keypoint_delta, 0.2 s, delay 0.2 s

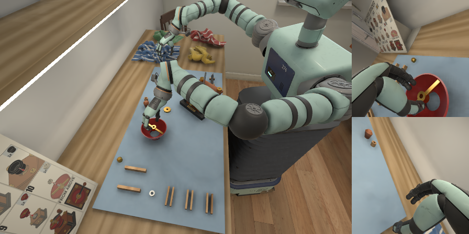R -53 482 875, 0 100 0, -94 0 -34, 48, tips 13 9 105, 20 70 106, 5 70 105. L -86 506 409, 0 100 0, 60 0 80, 31, tips 13 -17 104, 20 -61 106, 5 -61 105. Camera 594, 0 76 66, 100 0 0

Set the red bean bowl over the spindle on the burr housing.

R500500500505500502496500499t500500500m500500500 L501510501496500497501500504t500499500i500502500m500502500
